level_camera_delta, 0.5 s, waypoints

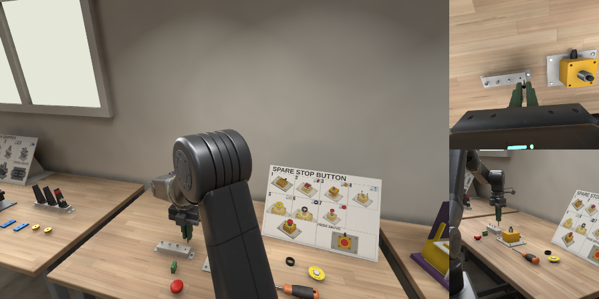R -134 546 598, 0 100 0, 95 0 -30, 8. Base. Camera 639, 0 34 94, 100 0 0

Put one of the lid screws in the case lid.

R602481496500454500492 B500500500
